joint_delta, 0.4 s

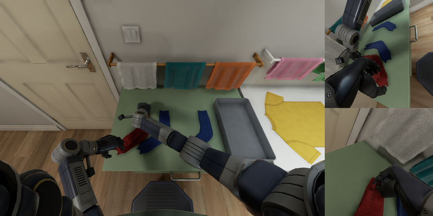R joints -33 41 -31 31 -29 -46 76, 573 129 825, 19 0 -98, 98 4 19, 0, tips 15 49 121, 26 54 125, 3 56 125, -13 50 122, -28 52 109. L joints 23 -14 11 110 40 -92 -83, 304 235 888, 0 0 -100, -62 79 0, 46, tips 15 -16 124, 21 -77 125, 4 -77 125, -13 -78 122, -28 -80 109. Torso joints 708. Base. Head 0 55. Camera 105 1 1559, 57 0 -82, 0 -100 0

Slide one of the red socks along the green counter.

R495531522460555508446518t501479504i494507500m501505499r500510500l500511500 L500500500500500500500499t500500500i500500500m500500500r500500500l500500499 B500500500
